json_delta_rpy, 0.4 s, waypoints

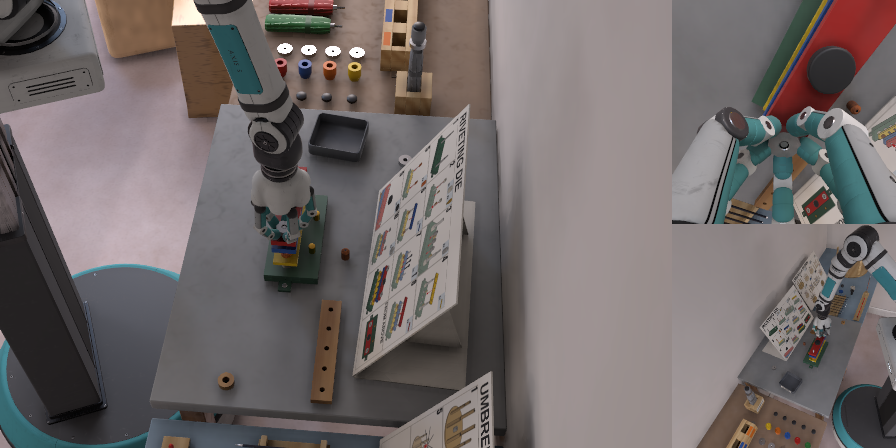R 400 -282 131, 0 0 -100, 67 -74 0, 21, tips 0 -18 146, 17 -6 146, 11 15 146, -12 15 146, -17 -5 147. Base. Camera 191 -1216 1346, 19 59 -79, 95 -31 0

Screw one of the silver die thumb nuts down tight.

{"arm": {"position": {"x": -0.3, "y": -0.4, "z": 0.9}, "rotation": {"roll": -0.1, "pitch": 0.1, "yaw": -48.2}, "grip": 0.04, "thumb": {"thumb_x": 0.0, "thumb_y": 15.5, "thumb_z": -8.6}, "index": {"index_x": -20.2, "index_y": 10.4, "index_z": -13.0}, "middle": {"middle_x": -13.7, "middle_y": -18.1, "middle_z": -13.7}, "ring": {"ring_x": 14.0, "ring_y": -17.8, "ring_z": -13.1}, "little": {"little_x": 22.9, "little_y": 3.5, "little_z": -14.0}}}
